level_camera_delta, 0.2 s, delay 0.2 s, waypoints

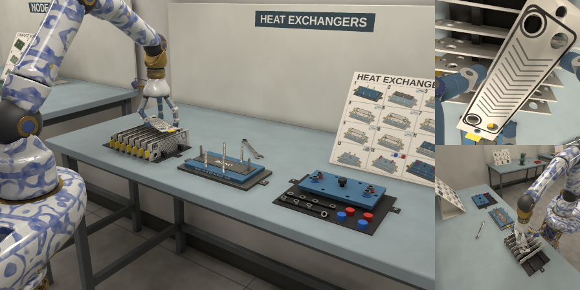R -203 400 1284, -2 100 -2, 85 3 52, 96, tips 0 -34 147, 57 36 147, -57 36 146. Base. Camera 496, 0 35 94, 100 1 0

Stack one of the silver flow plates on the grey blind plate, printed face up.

R560490450499589498485t500507498i499496501m500497500 B500500500
